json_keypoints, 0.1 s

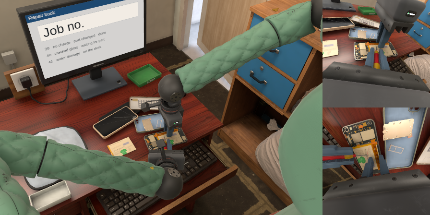R 639 -195 18, 0 0 -100, 98 -20 0, 18. L 589 -150 30, 80 -49 -35, -52 -85 0, 13. Base. Camera 95 211 824, 58 -40 -71, -53 -85 4
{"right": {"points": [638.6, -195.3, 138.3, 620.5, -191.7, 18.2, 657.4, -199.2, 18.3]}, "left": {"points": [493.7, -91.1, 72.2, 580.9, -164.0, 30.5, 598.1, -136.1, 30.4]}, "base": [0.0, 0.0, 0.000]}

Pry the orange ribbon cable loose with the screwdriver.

{"right": {"points": [638.2, -195.5, 135.9, 619.5, -191.9, 15.9, 656.4, -199.4, 15.9]}, "left": {"points": [493.4, -91.9, 71.9, 584.0, -159.4, 30.2, 594.5, -142.3, 30.1]}}
